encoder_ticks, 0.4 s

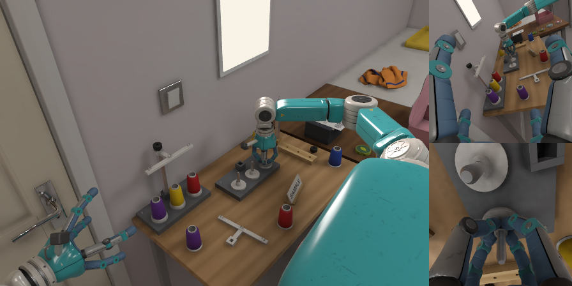R joints 56 67 -51 90 -100 91 -83, 494 -405 44, 0 -4 -100, 42 -91 3, 11, tips 0 -9 122, 10 0 123, 0 15 123, -14 0 123. L joints 41 39 13 96 -62 89 -111, 462 245 325, 5 -99 -11, -94 -9 33, 126, tips 0 73 123, 73 0 123, 0 -73 123, -73 0 123. Torso joints 387. Base. Camera 5 450 821, 53 -62 -58, -79 -61 -5
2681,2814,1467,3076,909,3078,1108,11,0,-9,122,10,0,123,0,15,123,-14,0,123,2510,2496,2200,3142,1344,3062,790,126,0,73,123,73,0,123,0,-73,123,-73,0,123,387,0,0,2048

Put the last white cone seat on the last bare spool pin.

2676,2812,1464,3075,905,3071,1101,0,-1,2,116,-7,2,113,-2,-5,111,6,2,111,2510,2496,2199,3141,1344,3062,790,126,0,73,123,73,0,123,0,-73,123,-73,0,123,387,0,0,2048
